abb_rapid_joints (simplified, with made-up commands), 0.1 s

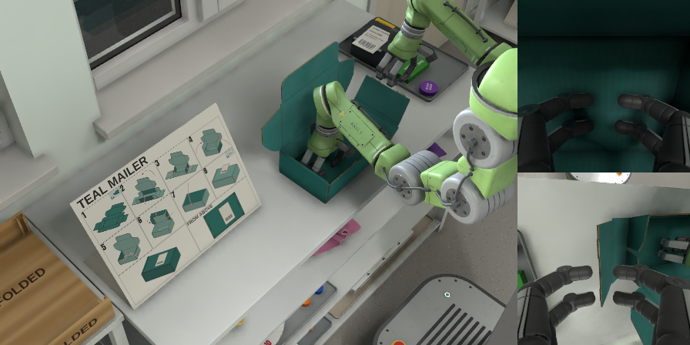R joints 2 -20 85 43 62 -131 -42, 506 -152 146, 7 25 -97, -2 97 25, 23, tips 18 -20 129, 18 19 129, -18 19 129, -18 -19 129. L joints -12 -2 45 52 38 -115 -40, 512 108 -3, 1 0 -100, 0 100 0, 26, tips 18 23 127, 18 -19 127, -18 -19 127, -18 22 128. Torso joints 711. Base. Camera -204 1071 1370, 46 -46 -76, -71 -70 0
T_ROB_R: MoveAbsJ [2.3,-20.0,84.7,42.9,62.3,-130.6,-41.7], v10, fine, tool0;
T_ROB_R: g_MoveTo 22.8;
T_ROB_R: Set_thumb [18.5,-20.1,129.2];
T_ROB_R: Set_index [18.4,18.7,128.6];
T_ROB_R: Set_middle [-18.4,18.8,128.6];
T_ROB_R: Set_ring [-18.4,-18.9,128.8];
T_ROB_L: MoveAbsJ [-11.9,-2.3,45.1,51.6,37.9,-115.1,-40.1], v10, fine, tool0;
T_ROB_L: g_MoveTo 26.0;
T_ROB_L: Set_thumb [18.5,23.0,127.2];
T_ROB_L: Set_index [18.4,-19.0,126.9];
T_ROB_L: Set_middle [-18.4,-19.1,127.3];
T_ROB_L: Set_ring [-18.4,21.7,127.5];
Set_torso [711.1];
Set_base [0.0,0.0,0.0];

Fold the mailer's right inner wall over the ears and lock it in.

T_ROB_R: MoveAbsJ [8.7,-20.2,79.5,46.5,60.1,-125.9,-50.8], v300, fine, tool0;
T_ROB_R: g_MoveTo 28.0;
T_ROB_R: Set_thumb [18.5,-22.1,130.2];
T_ROB_R: Set_index [18.4,22.3,130.6];
T_ROB_R: Set_middle [-18.4,22.4,130.6];
T_ROB_R: Set_ring [-18.4,-22.5,130.7];
T_ROB_L: MoveAbsJ [-11.9,-1.5,43.2,50.6,37.3,-113.0,-41.3], v80, fine, tool0;
T_ROB_L: g_MoveTo 31.6;
T_ROB_L: Set_thumb [18.4,23.9,130.1];
T_ROB_L: Set_index [18.4,-22.6,130.3];
T_ROB_L: Set_middle [-18.4,-23.2,130.2];
T_ROB_L: Set_ring [-18.4,23.2,130.4];
Set_torso [710.0];
Set_base [-0.1,-0.1,0.0];
